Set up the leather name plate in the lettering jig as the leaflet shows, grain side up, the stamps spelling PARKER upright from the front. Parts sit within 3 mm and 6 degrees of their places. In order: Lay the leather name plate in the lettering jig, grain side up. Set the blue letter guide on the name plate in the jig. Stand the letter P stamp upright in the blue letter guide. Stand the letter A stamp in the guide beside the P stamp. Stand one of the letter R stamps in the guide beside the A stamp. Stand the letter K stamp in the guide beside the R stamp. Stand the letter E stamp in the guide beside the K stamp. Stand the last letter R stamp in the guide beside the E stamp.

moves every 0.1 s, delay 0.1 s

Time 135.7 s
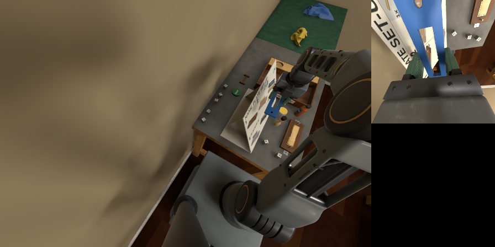C565 R601628343500600500584500446047e567540276 E531565

R546539481
R545541484
R544543485
R542544486
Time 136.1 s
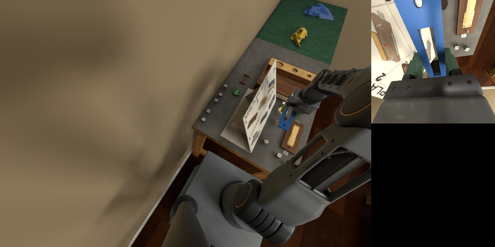C565 R621644335499600500583500445047e578546280 E531565

R541546486
R540547488
R538548489
R535549490
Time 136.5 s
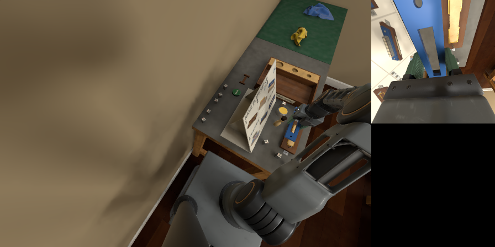C565 R638662329499600500583500445047e592558284 E531565

R531546491
R522536495
R512525497
R505513499
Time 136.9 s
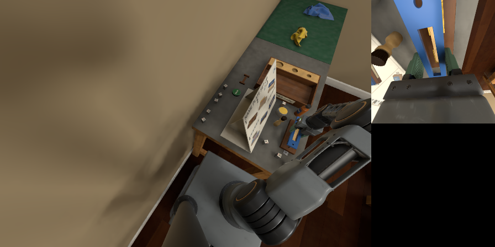C565 R651681325499600500583500445047e603573286 E531565

hold
hold
hold
hold
R503501501
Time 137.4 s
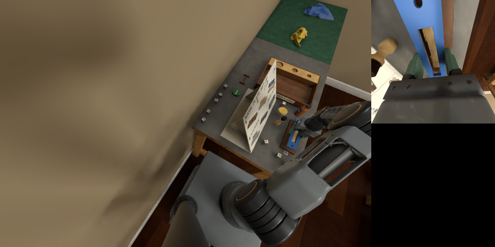C565 R653684325500600500583500445047e605576287 E531565

R506503501
R505505501
R502505501
R500506500
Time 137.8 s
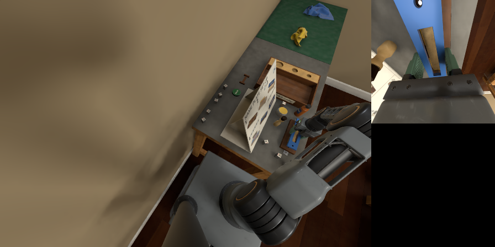C565 R654685325500600500583500445047e605578287 E531565

R500506500
R500509500
R500508501
R500506501
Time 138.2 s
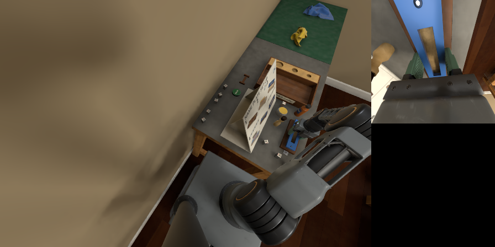C565 R654688325500600500583500445047e606580287 E531565

R500504501
R500502501
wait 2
R500501501500500500513
hold
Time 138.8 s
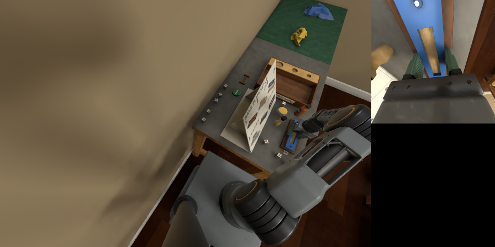C565 R655690325500600500583500445047e607581288 E531565

hold
hold
hold
hold
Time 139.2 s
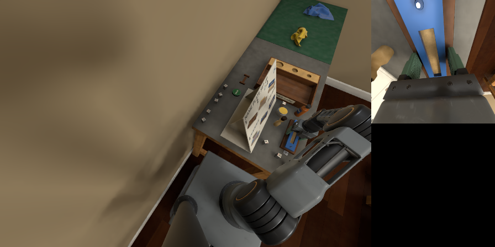C565 R654690326500600500583500445060e607581288 E531565

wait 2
R500489499
R498477500
R489462501
R479453502500500501478
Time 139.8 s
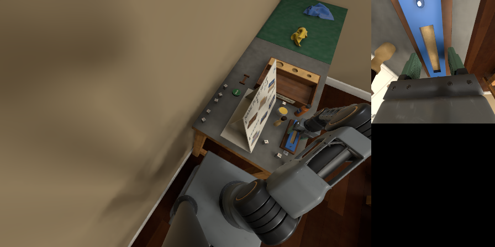C565 R654686325500600500583500445060e605578287 E531565

R469450504
R462452505500500502500
R457454506
R453456506500500502500
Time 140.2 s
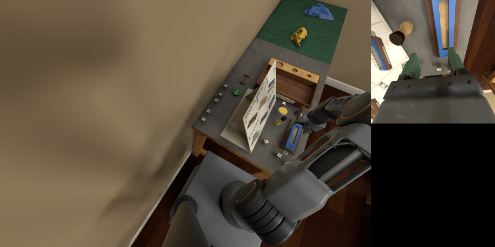C565 R642666327500600501583501445060e595560284 E531565

R451458507500500502500
R451460508500500503500
R450462508
R448463509499500503500
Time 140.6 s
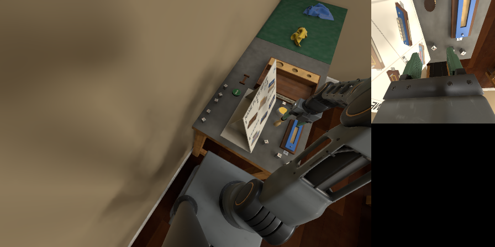C565 R622648330497600501583503445051e580546278 E531565

R448464511
R448465513500500503500
R447467514500500503500
R446470514500500503500
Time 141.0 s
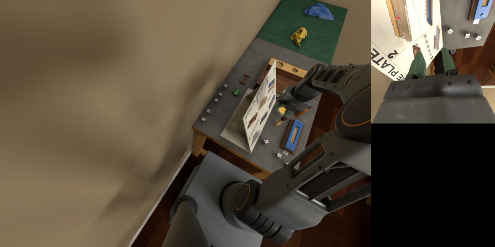C565 R600632334494600501583505445038e567538272 E531565

R443473517500500503500
R442479518500500504500
R441490518500500504500
R440503517500500504500
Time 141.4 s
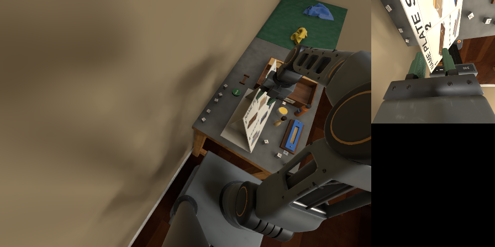C565 R577621341491600501583508445038e558535268 E531565

R442519514500500504500
R447532510500500504500
R454543506500500504500
R459550503501500504500
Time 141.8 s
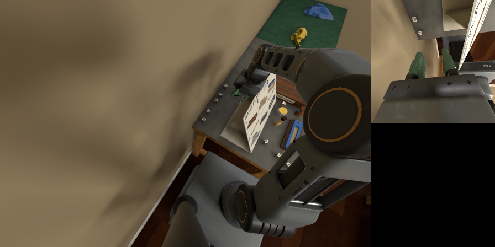C565 R553627346486599500583512445038e552537273 E531565

R464554501501500503500
R468556499500500503500
R471557497500500503500
R473558496500500503500
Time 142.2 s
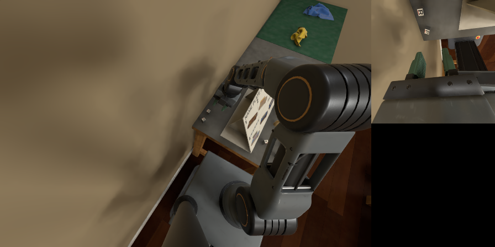C565 R537649347482598500582515445038e548543285 E531565

R476556496
R479552497501500502500
R484541497
R491527498
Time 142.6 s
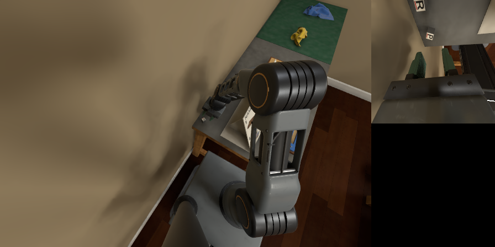C565 R527672346479598500582518445038e543554298 E531565

R496514499
R499505499
hold
hold
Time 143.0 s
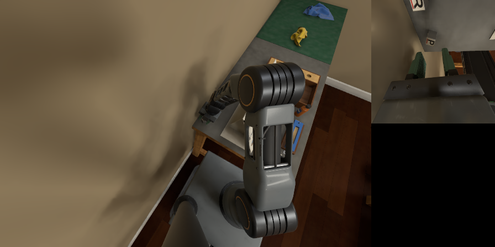C565 R524680345478598501582519446038e541559301 E531565

R497507503
R494514506
R494519505
R498519502500500500474
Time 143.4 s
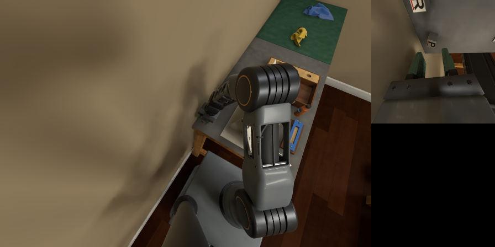C565 R523682346478598501582519446038e540561303 E531565

R500517500
R501513500
R500507500
R500502500
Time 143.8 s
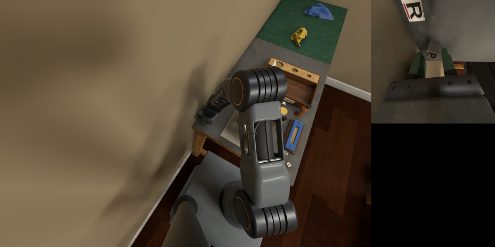C565 R522690347478598501582519445032e539566307 E531565

hold
hold
R501493500499502500500
R504483500499504500492
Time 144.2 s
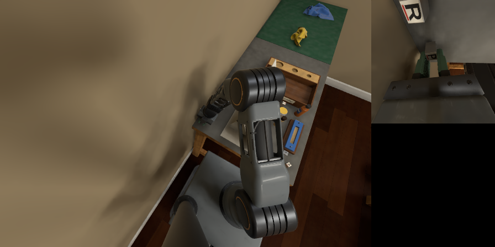C565 R522690347478598501582519445019e539567307 E531565

R509471501498510500500
R515461500497517500500
R520452501497523499500
R524446501496526499500
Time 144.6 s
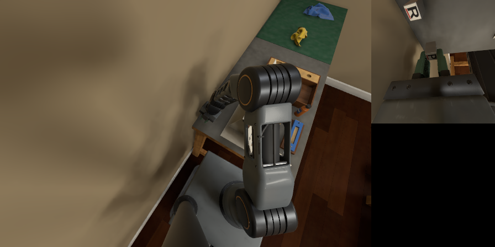C565 R526679347478598501573517434019e542559302 E531565

R526444500495527499500
R527444500495528499500
R528445500496528499500
R529446501496528499500
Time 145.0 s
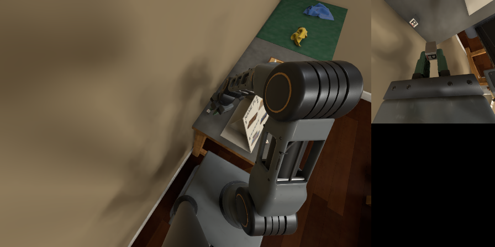C565 R537656347480598503542512410019e548545288 E531565

R531446500496529499500
R532448500496529500500
R536450499496529500500
R541454498496529500500
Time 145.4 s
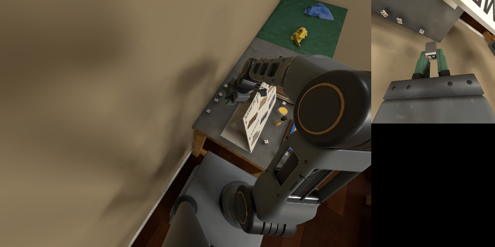C565 R550633347482598506502506400019e552537274 E531565

R548464495496530500500
R554477492497531500500
R557497490497530500500
R557514489497528500500
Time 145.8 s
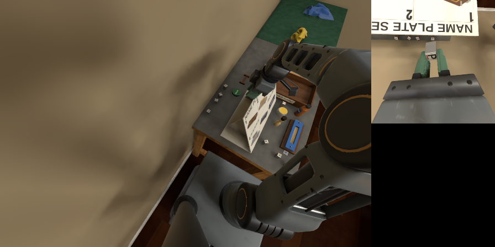C565 R569618344484598508459501409019e556534266 E531565

R554526488498526500500
R551533488498526500500
R550537487498527500500
R549539488498527500500
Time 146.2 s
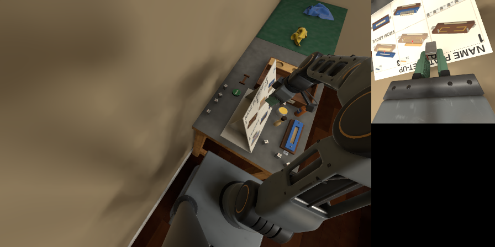C565 R592627340487599510427497431019e564536269 E531565

R547539488498527501500
R547539488499528501500
R547540488499529500500
R546541488499529500500
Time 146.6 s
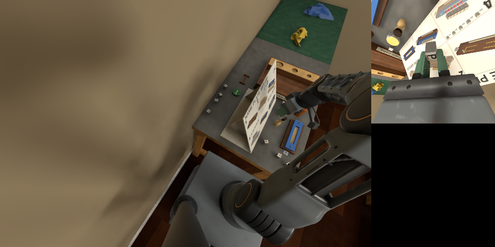C565 R612643334489599512406494465019e576543275 E531565

R546542488499530501500
R546542488500530502500
R545542488500529502500
R544542488500529501500
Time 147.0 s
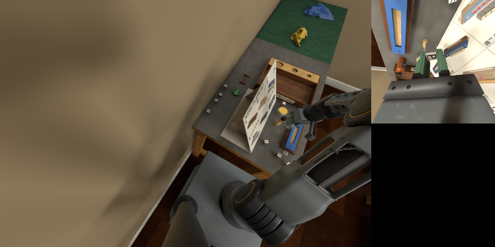C565 R631660329492599514401491508019e590553280 E531565

R542540489500528501500
R537536490500525501500
R527527493500518501500
R517518496500512501500
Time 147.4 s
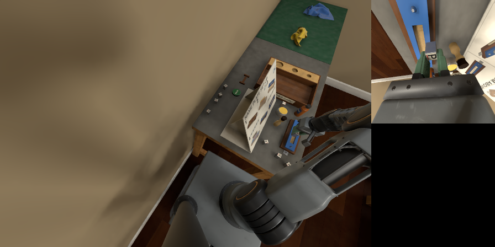C565 R649676325496599516412489545019e603567281 E531565

R509509498
hold
hold
hold
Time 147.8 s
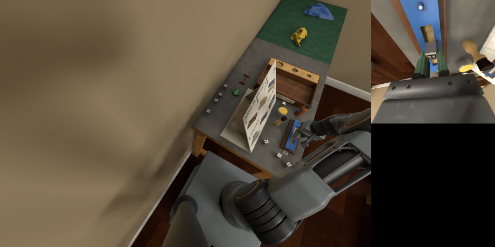C565 R654681324496599516417488555019e606572282 E531565

R498500498500500499500
R496501495
R494501491500500499500
R493501489
R494502490
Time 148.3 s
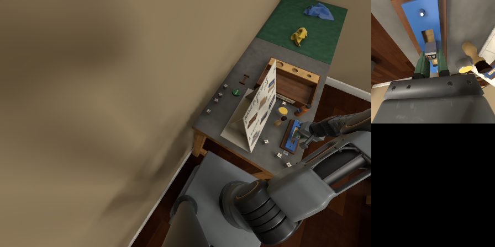C565 R652682322498599517417489555019e606570281 E531565

R495503493
R498503496
R500503498
R501502499
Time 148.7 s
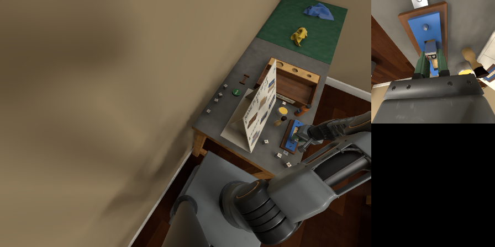C565 R650683318498599517417489555019e606569280 E531565

R501501499
R500502499498500497500
R498504499496500494500
R498505500495500493500
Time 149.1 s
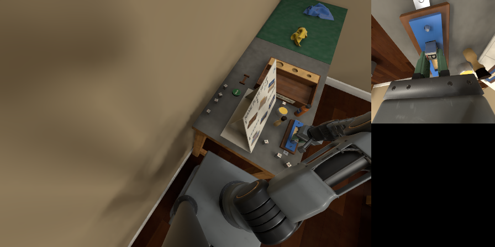C565 R650684318499599516417491555019e606570280 E531565

R498504501496500494500
R498502501498500496500
R499501500
hold
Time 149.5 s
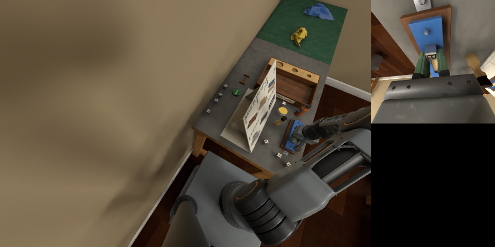C565 R650685318508599510417501555019e604569282 E531565

hold
R500501500500500500513
hold
hold
hold
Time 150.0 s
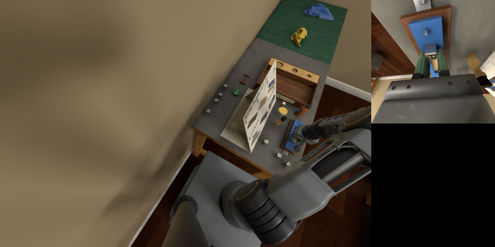C565 R650685318508599510417501555023e604569282 E531565

hold
R500500500
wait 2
R500492500
R500483499500499500500
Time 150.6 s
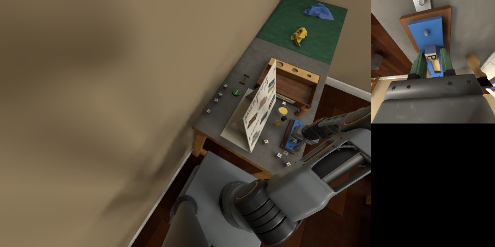C565 R650686318508599510417501555032e604569282 E531565

R498478497500495500500
R496477492500491501506
R492475482501482501500
R487473471502475502500
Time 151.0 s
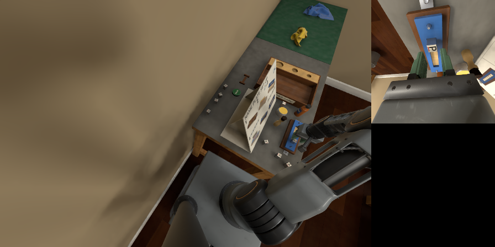C565 R649678316507599511413501549032e601563279 E531565

R481478460502471502500
R478488453503469502500
R477500450504468501500
R477509451505468501500
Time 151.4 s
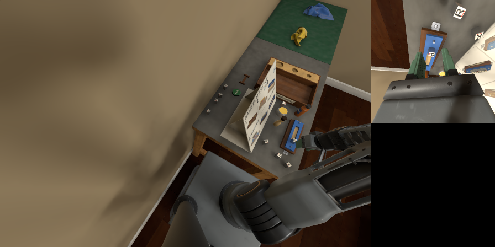C565 R642669301500599516401498511038e597552268 E531565

R480518459504470500500
R485524469504474500500
R490523481503482500500
R495517490502489500500
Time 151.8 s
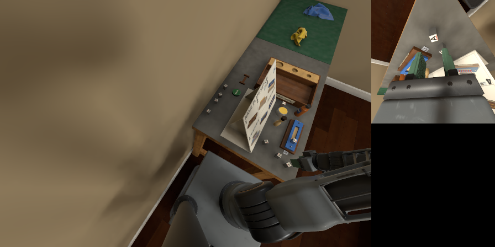C565 R634675284492597521405499469038e600552260 E531565

R498508496501494500500
hold
hold
R500500500
